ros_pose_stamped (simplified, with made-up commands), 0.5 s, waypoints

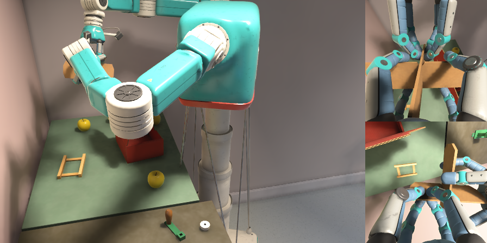R 426 166 402, -1 39 -92, 43 83 35, 9, tips 0 -12 124, 9 0 124, 0 10 122, -10 0 123. L 409 205 391, 31 -81 -51, -62 -57 54, 77, tips 0 46 123, 44 0 122, 0 -44 123, -45 0 123. Base. Camera -93 1146 733, 18 -87 -46, -98 -20 0
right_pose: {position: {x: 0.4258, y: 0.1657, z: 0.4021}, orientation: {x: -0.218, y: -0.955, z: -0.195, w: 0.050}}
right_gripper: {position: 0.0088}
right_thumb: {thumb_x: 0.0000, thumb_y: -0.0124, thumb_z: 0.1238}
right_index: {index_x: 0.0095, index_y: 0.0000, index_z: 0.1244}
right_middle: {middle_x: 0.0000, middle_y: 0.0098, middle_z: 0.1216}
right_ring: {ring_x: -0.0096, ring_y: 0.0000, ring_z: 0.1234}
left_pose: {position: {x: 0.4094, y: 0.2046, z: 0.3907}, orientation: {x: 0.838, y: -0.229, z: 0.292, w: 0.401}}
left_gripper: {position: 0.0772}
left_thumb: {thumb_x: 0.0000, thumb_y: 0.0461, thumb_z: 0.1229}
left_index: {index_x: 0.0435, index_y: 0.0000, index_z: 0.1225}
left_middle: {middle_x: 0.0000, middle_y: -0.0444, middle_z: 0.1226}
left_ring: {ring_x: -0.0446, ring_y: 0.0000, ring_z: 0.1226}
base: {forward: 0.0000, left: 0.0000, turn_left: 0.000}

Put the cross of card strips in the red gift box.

right_pose: {position: {x: 0.4260, y: 0.1667, z: 0.4011}, orientation: {x: -0.217, y: -0.955, z: -0.196, w: 0.052}}
right_gripper: {position: 0.0000}
right_thumb: {thumb_x: 0.0000, thumb_y: 0.0106, thumb_z: 0.1086}
right_index: {index_x: -0.0232, index_y: 0.0000, index_z: 0.0988}
right_middle: {middle_x: 0.0000, middle_y: -0.0167, middle_z: 0.1024}
right_ring: {ring_x: 0.0208, ring_y: 0.0000, ring_z: 0.0992}
left_pose: {position: {x: 0.4086, y: 0.2030, z: 0.3913}, orientation: {x: 0.836, y: -0.232, z: 0.292, w: 0.402}}
left_gripper: {position: 0.0623}
left_thumb: {thumb_x: 0.0000, thumb_y: 0.0430, thumb_z: 0.1225}
left_index: {index_x: 0.0415, index_y: 0.0030, index_z: 0.1225}
left_middle: {middle_x: -0.0020, middle_y: -0.0414, middle_z: 0.1226}
left_ring: {ring_x: -0.0378, ring_y: 0.0030, ring_z: 0.1220}
